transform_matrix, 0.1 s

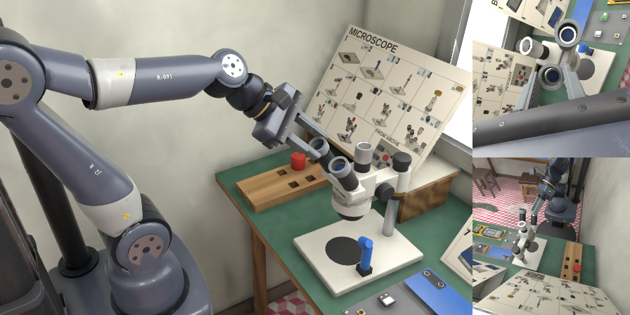R 417 -67 317, 64 -38 -66, -74 -53 -41, 35. Base. Camera -2 -611 766, 34 75 -57, 89 -45 -6
matrix: 0.195 -0.740 0.643 0.417 -0.756 -0.531 -0.382 -0.067 0.624 -0.412 -0.664 0.317; gripper: 0.035
base: 0.000 0.000 0.000

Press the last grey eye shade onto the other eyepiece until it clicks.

matrix: 0.192 -0.741 0.644 0.418 -0.755 -0.530 -0.386 -0.066 0.627 -0.412 -0.661 0.313; gripper: 0.001
